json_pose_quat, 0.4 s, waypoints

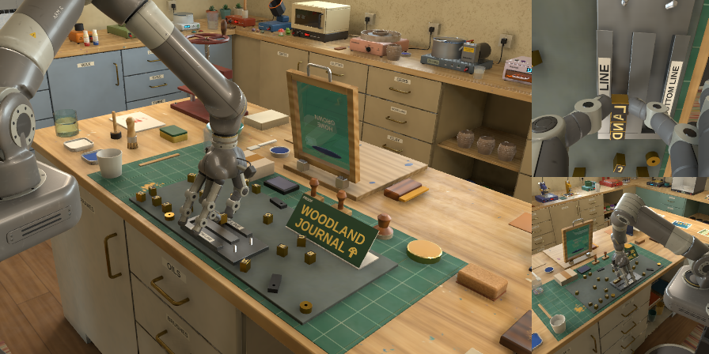R 540 -78 62, -5 1 -100, -98 21 5, 15, tips 0 -21 176, 30 101 175, 0 18 178, -30 96 176. Base. Camera -332 -832 693, 74 53 -42, 59 -81 2
{"arm": {"position": [0.540, -0.078, 0.062], "rotation": [0.017, 0.629, -0.777, -0.021], "gripper": 0.015, "thumb": [0.000, -0.021, 0.176], "index": [0.030, 0.101, 0.175], "middle": [0.000, 0.018, 0.178], "ring": [-0.030, 0.096, 0.176]}, "base": [0.000, 0.000, 0.000]}

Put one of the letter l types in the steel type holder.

{"arm": {"position": [0.540, -0.076, 0.054], "rotation": [0.017, 0.627, -0.779, -0.020], "gripper": 0.000, "thumb": [0.000, -0.007, 0.170], "index": [0.030, 0.107, 0.170], "middle": [0.000, -0.004, 0.169], "ring": [-0.030, 0.095, 0.176]}}
